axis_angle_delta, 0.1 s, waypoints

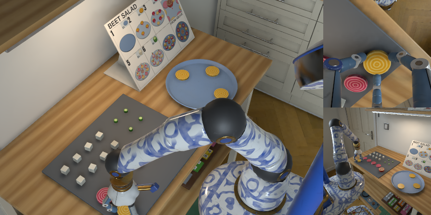R 377 271 27, 0 0 -100, -15 99 0, 50, tips 0 -32 146, 28 17 146, -29 17 146. Base. Camera -30 672 1127, 38 -55 -75, -82 -57 0

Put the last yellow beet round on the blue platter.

position: 0.1 -1.2 2.9; gripper: 3.5; thumb: 0.0 0.8 -0.2; index: -1.0 -0.6 -0.3; middle: 0.9 -0.6 -0.3
base: 0.0 0.0 -0.1
